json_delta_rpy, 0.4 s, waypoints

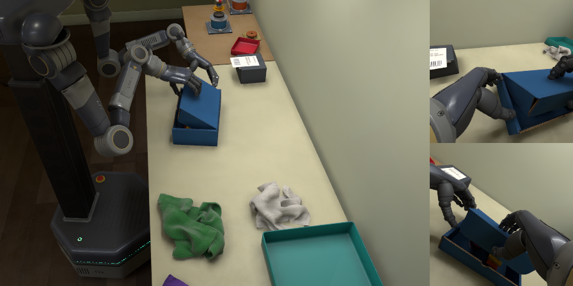R 429 16 139, 27 7 -96, 95 12 28, 48, tips 15 15 125, 21 78 125, 4 78 125, -13 78 122, -28 79 109. L 467 136 82, 0 -71 -70, -100 -3 3, 80, tips 20 1 124, 24 -94 125, 4 -93 125, -12 -95 121, -28 -96 107. Base. Camera 591 -1181 1034, -4 72 -69, 100 6 0

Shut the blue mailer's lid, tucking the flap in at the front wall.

{"right": {"position": {"x": -5.7, "y": 0.4, "z": -18.3}, "rotation": {"roll": -0.2, "pitch": -7.9, "yaw": 0.4}, "grip": 0.34, "thumb": {"thumb_x": 0.0, "thumb_y": 5.9, "thumb_z": -0.8}, "index": {"index_x": 0.1, "index_y": -1.0, "index_z": -0.2}, "middle": {"middle_x": 0.0, "middle_y": -1.0, "middle_z": 0.0}, "ring": {"ring_x": 0.0, "ring_y": -0.2, "ring_z": 0.0}, "little": {"little_x": -0.1, "little_y": 0.0, "little_z": 0.0}}, "left": {"position": {"x": -1.2, "y": -4.1, "z": -9.9}, "rotation": {"roll": 0.1, "pitch": 0.5, "yaw": 0.0}, "grip": 0.80, "thumb": {"thumb_x": -5.1, "thumb_y": -2.7, "thumb_z": 0.2}, "index": {"index_x": -2.1, "index_y": 1.0, "index_z": 0.2}, "middle": {"middle_x": 0.0, "middle_y": -0.5, "middle_z": 0.0}, "ring": {"ring_x": 0.0, "ring_y": 0.1, "ring_z": -0.3}, "little": {"little_x": 0.0, "little_y": 0.5, "little_z": 0.1}}, "base": {"forward": 0.2, "left": -0.1, "turn_left": 0.0}}
